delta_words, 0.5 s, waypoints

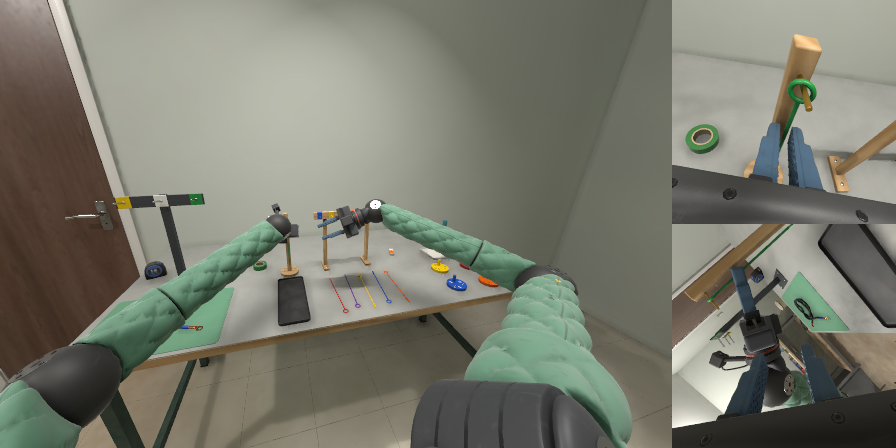R -47 299 767, -93 35 -10, 35 83 -43, 36. L -203 346 860, -7 46 89, 100 -1 8, 10. Camera 544, 0 33 94, 100 0 0

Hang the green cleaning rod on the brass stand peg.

R right 1 tipaway 0 L right 2 up 3 near 21 tipaway 0 open 13
